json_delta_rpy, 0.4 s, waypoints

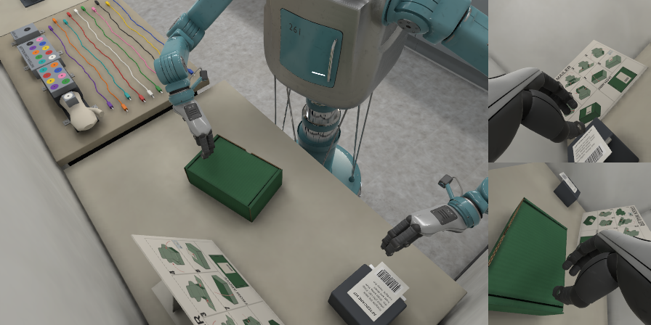R 521 -63 944, 12 1 -99, 32 95 5, 30, tips 15 24 124, 21 69 125, 4 69 125. L 469 462 960, 58 -25 -77, -68 37 -63, 24, tips 15 -27 124, 21 -66 125, 4 -66 125. Base. Camera 864 461 1700, -40 -43 -81, -65 75 -8

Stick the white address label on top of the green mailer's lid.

{"right": {"position": {"x": 20.4, "y": -22.8, "z": 4.8}, "rotation": {"roll": -0.6, "pitch": -1.8, "yaw": 18.0}, "thumb": {"thumb_x": 0.1, "thumb_y": 0.0, "thumb_z": -0.1}, "index": {"index_x": 0.0, "index_y": 0.1, "index_z": 0.0}, "middle": {"middle_x": 0.0, "middle_y": 0.2, "middle_z": -0.2}}, "left": {"position": {"x": -48.0, "y": 45.4, "z": -9.8}, "rotation": {"roll": -7.2, "pitch": -8.0, "yaw": 15.8}, "thumb": {"thumb_x": 0.6, "thumb_y": -0.5, "thumb_z": -0.7}, "index": {"index_x": 0.0, "index_y": 0.1, "index_z": 0.7}, "middle": {"middle_x": 0.0, "middle_y": -0.3, "middle_z": 0.7}}}
